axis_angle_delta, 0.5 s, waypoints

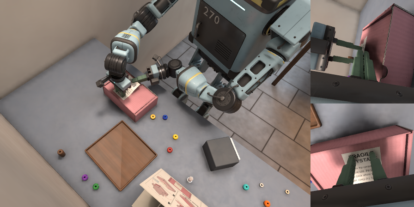R 535 -102 87, -4 0 -100, 16 -99 -1, 30. L 449 -111 99, 91 -36 -21, -24 -4 -97, 0. Base. Camera 818 424 976, -37 -37 -86, -79 60 8

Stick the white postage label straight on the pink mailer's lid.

right position: 0.0 0.0 -0.2
left position: 0.0 0.0 0.0; rotation: 0.07 0.00 1.00 0.5; gripper: 2.2
base: 0.0 0.0 0.0
